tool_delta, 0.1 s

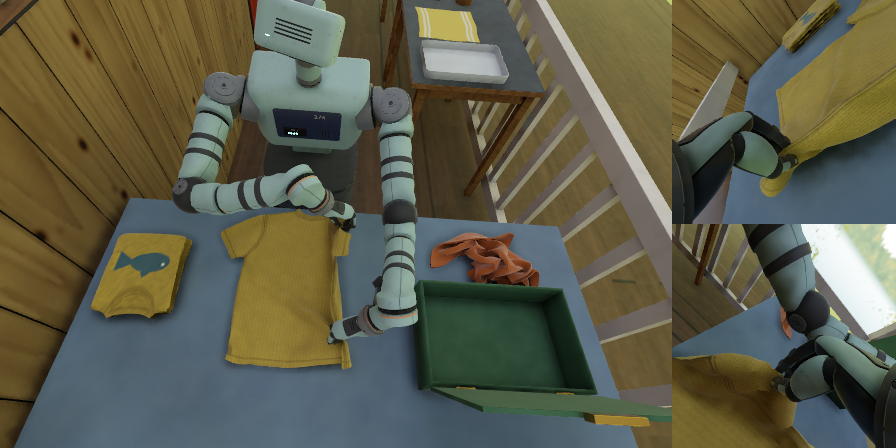R 51 750 466, 0 100 0, 100 0 -4, 0, tips 14 37 102, 18 48 105, 3 45 104. L 57 816 198, -1 100 0, 96 1 27, 0, tips 14 -35 103, 18 -48 105, 3 -48 104. Base. Camera 1697, 4 85 53, 100 -5 0

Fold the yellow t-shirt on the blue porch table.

R500501501t501512495i498490496m500498499 L500500501500500501501t501486494i499512495m500504498 B500500500
